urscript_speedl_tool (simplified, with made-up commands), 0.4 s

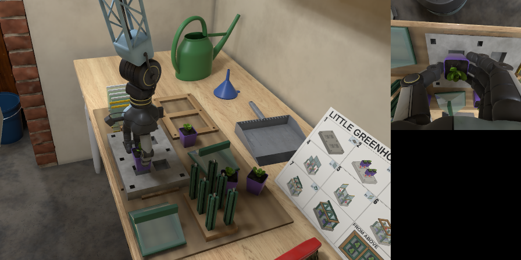R -121 672 825, -2 100 2, -38 -2 92, 49, tips 0 -37 177, 30 32 178, 0 35 179, -30 31 178. Base. Camera 787, 4 57 82, 100 -6 0

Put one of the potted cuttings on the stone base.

speedl(in_tool([0.000, 0.003, 0.029, 0.00, 0.00, 0.00]), a=5)
rq_move(199)
set_thumb([0.000, 0.000, 0.000])
set_index([0.000, 0.000, 0.000])
set_middle([0.000, 0.000, 0.000])
set_ring([0.000, 0.000, 0.000])
set_base([0.000, 0.000, 0.000])
